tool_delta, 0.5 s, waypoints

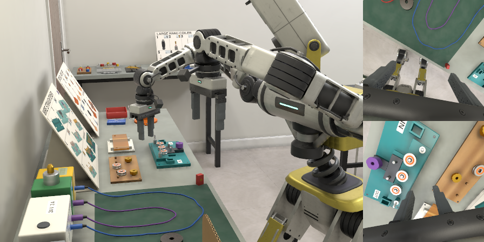R -135 505 1578, 0 100 0, -61 0 -79, 39. L 65 336 1173, 0 100 0, -48 0 88, 110. Base. Camera 1413, 0 28 96, 100 1 0

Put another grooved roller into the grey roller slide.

R499543500500500419500 L500500500 B500500500
